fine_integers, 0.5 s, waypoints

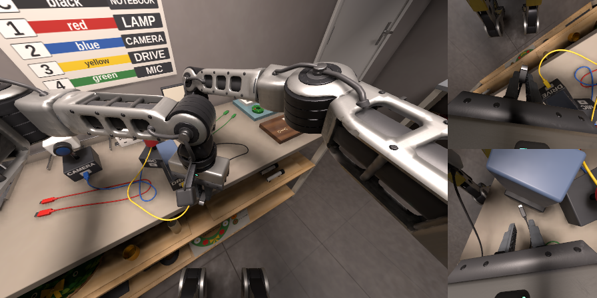R 461 95 68, -32 11 -94, 33 94 0, 26. L 298 49 82, -5 1 -100, 31 95 0, 15. Base. Head 0 46. Camera 121 0 421, 70 0 -72, 0 -100 0
46078,9453,6784,-4697,-27549,-808,2637,29835,4929,8151,-4780,-30540,-80,1498,0,0,0,5,8009

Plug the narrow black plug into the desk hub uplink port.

46235,8896,6777,-4694,-27552,-810,2637,29843,4623,8146,-4991,-30507,-85,0,0,1,196,-22,7993
